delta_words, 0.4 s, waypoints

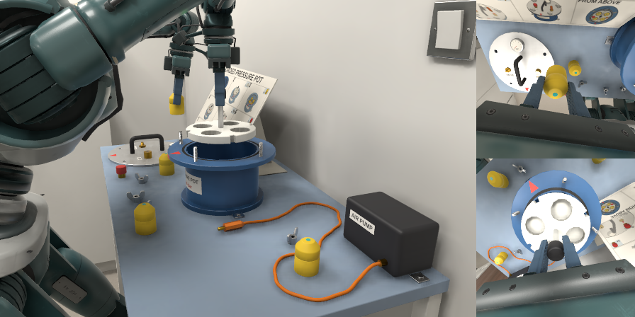R -41 162 890, 1 100 -1, -6 1 100, 25. L -174 204 1128, -15 99 -2, 18 1 -98, 39. Base. Camera 402, 0 32 95, 100 0 0

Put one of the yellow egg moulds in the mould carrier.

R right 1 down 91 away 2 tipaway 1 cw 1 close 9 L right 0 close 5 B500500500
